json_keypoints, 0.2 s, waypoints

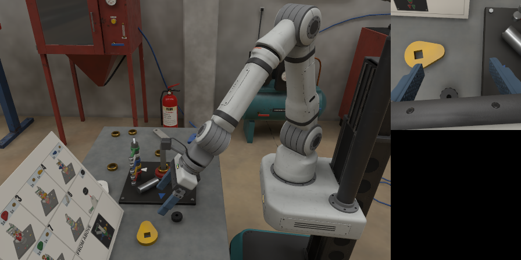R 477 334 891, 57 15 -80, 26 -96 1, 90. Camera 314 931 1434, 11 -87 -48, -99 -13 1
{"arm": {"points": [408.0, 316.4, 987.5, 462.6, 387.1, 890.4, 491.4, 281.3, 891.5]}}

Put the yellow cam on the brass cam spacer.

{"arm": {"points": [419.0, 357.5, 973.2, 466.7, 435.8, 876.7, 505.7, 327.1, 876.9]}}
